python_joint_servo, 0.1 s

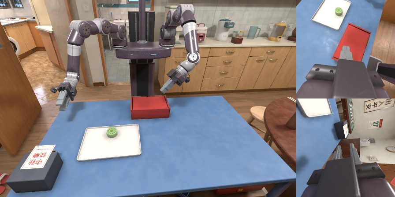R joints 36 72 4 84 -40 -60 -77, 627 -450 131, 97 -1 -24, 24 -1 97, 28. L joints 4 50 16 76 -115 -50 50, 571 66 160, 19 -69 -70, -97 -24 -2, 0. Torso joints 779. Base. Camera 1252 -94 566, -83 9 -55, 10 99 1
right.servo_j([0.626, 1.255, 0.074, 1.464, -0.699, -1.044, -1.337])
right.gripper.move(0.028)
left.servo_j([0.066, 0.878, 0.273, 1.327, -2.008, -0.878, 0.878])
left.gripper.move(0.000)
torso.move(0.779)
base.move(0.000, 0.000, 0.000)

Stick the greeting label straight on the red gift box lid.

right.servo_j([0.625, 1.257, 0.073, 1.461, -0.699, -1.041, -1.336])
left.servo_j([0.066, 0.879, 0.272, 1.327, -2.009, -0.879, 0.878])
left.gripper.move(0.004)
base.move(0.038, -0.001, 0.000)
